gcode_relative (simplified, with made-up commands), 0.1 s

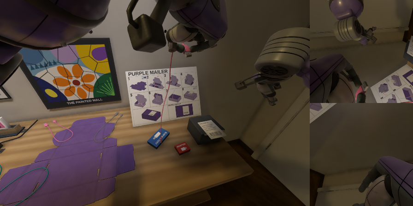R 527 -390 251, -8 -60 -79, 96 -27 11, 14, tips 15 26 124, 15 67 125, 6 43 75, -10 40 66. L 480 -69 405, 82 13 -56, -16 99 -1, 4, tips 17 -34 106, 19 -60 107, 6 -45 63, -10 -43 56. Base. Head 0 33. Camera 200 0 441, 84 0 -54, 0 -100 0

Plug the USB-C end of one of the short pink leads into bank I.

T1 G91 G1 X0.0 Y0.0 Z0.0 A0.0 B0.0 C0.0 S14.4
T2 G91 G1 X6.5 Y-3.0 Z13.3 A0.1 B-3.3 C-5.1 S0.0
